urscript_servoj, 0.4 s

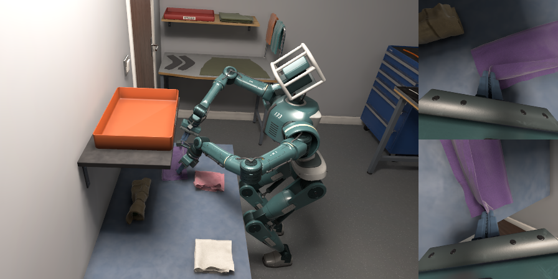R joints 109 21 -124 88 -95 48 -16, 590 -83 46, 44 9 -89, 90 -6 44, 2. L joints 87 41 -94 94 -116 64 -148, 592 173 45, 49 -7 -87, -43 -88 -18, 3. Torso joints 255. Base. Camera 528 1342 1028, -5 -83 -56, -100 2 6
servoj([1.8969, 0.3611, -2.1693, 1.5329, -1.6604, 0.8353, -0.2831]) # right
rq_move(251) # right
servoj([1.5266, 0.7121, -1.6479, 1.6478, -2.0209, 1.1216, -2.5903]) # left
rq_move(248) # left
set_torso([0.255])
set_base([0.000, 0.000, 0.0000])

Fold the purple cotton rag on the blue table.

servoj([1.8677, 0.3585, -2.1714, 1.5238, -1.6485, 0.8330, -0.2953]) # right
rq_move(254) # right
servoj([1.5062, 0.7113, -1.6553, 1.6410, -2.0038, 1.1167, -2.6067]) # left
rq_move(241) # left
